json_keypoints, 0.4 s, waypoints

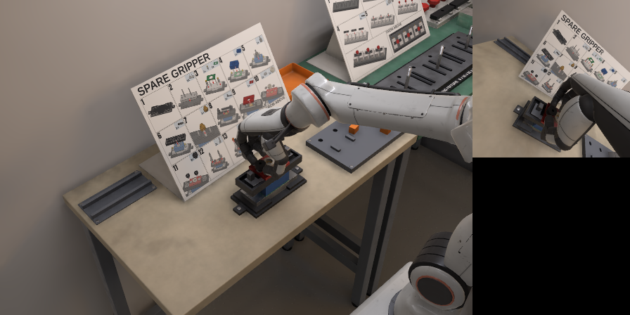R 504 87 92, 1 0 -100, 100 2 1, 13, tips 25 42 154, 25 89 157, 9 63 99, -14 59 88, -30 58 79. Base. Camera -169 690 942, 58 -46 -67, -65 -76 -4
{"arm": {"points": [503.0, 87.3, 211.5, 487.7, 86.7, 91.4, 520.4, 87.4, 91.7], "thumb": [25.0, 41.7, 154.0], "index": [25.4, 88.5, 156.5], "middle": [9.1, 62.9, 99.1], "ring": [-13.9, 58.5, 88.0], "little": [-30.5, 57.7, 79.2]}, "base": [0.0, 0.0, 0.000]}

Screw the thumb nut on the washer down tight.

{"arm": {"points": [502.9, 87.4, 211.5, 489.7, 86.7, 91.4, 518.3, 87.3, 91.7], "thumb": [7.5, 45.7, 154.1], "index": [41.1, 84.7, 156.7], "middle": [9.1, 62.9, 98.4], "ring": [-14.0, 58.5, 87.9], "little": [-30.0, 57.7, 79.3]}, "base": [0.2, -0.1, 0.000]}
